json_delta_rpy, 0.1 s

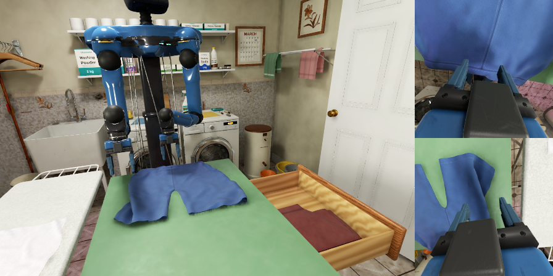R 539 -200 321, 24 0 -97, -1 -100 0, 69. L 312 24 249, 17 0 -99, -1 -100 0, 68. Base. Camera 1366 -102 697, -90 29 -32, 32 95 -4

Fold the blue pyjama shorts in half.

{"right": {"position": {"x": 0.1, "y": 0.0, "z": -6.7}}, "left": {"position": {"x": -0.1, "y": 0.1, "z": -6.7}}}
